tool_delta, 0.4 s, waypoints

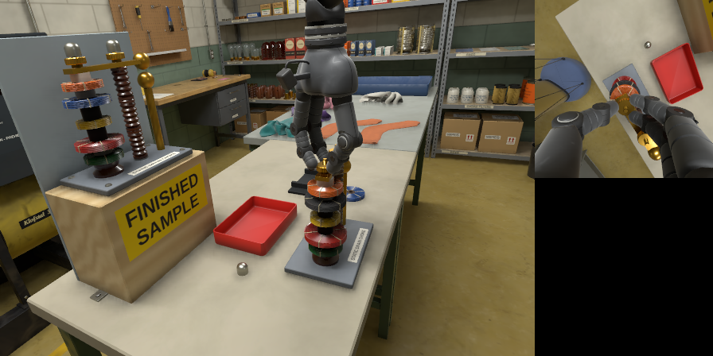R 83 204 515, 0 100 1, -51 -1 86, 16, tips 0 -20 177, 15 19 178, -15 19 178. Base. Camera 1306, -3 41 91, 100 8 0

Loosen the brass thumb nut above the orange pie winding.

R501502501500500482485t500514495i500490496m500490497 B500500500
